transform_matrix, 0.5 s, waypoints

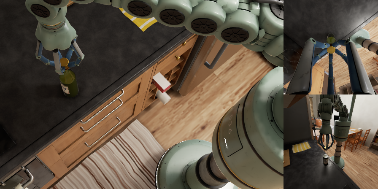R 634 -164 212, 1 0 -100, -65 76 -1, 23, tips 0 -16 190, 16 -5 191, 11 15 191, -11 15 190, -16 -5 191. Camera 461 275 1045, -7 -39 -92, -99 -5 10
matrix: -0.759 -0.651 0.008 0.634 -0.651 0.759 0.000 -0.164 -0.006 -0.005 -1.000 0.212; gripper: 0.023; thumb: 0.000 -0.016 0.190; index: 0.016 -0.005 0.191; middle: 0.011 0.015 0.191; ring: -0.011 0.015 0.190; little: -0.016 -0.005 0.191

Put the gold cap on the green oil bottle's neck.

matrix: -0.933 0.359 0.004 0.632 0.359 0.933 0.002 -0.164 -0.003 0.003 -1.000 0.204; gripper: 0.040; thumb: 0.000 0.017 0.174; index: -0.031 0.013 0.162; middle: -0.018 -0.026 0.162; ring: 0.020 -0.023 0.163; little: 0.029 0.011 0.165
